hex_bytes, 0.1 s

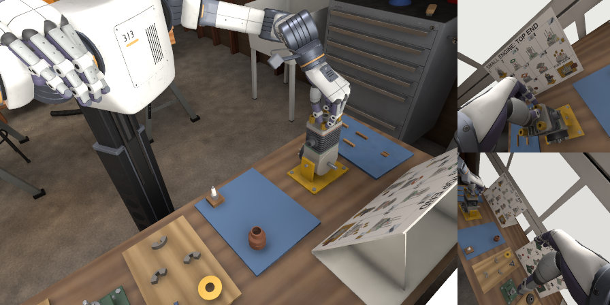R -240 174 362, 0 100 0, 91 0 -41, 96, tips 15 -12 123, 21 106 124, 4 106 125, -13 107 122, -28 104 102. L 191 452 592, 0 100 0, -68 0 73, 3, tips 14 -34 124, 16 -58 125, 6 -45 63, -10 -43 56, -22 -42 51. Base. Camera 668, -7 67 74, 99 10 0

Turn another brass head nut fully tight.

8008008008008008000008008008008008008008008008008008008008008008008057FF7F07FB7FB7EBED47FF8217FD7FB7E3801800800800800800800800800800800800800
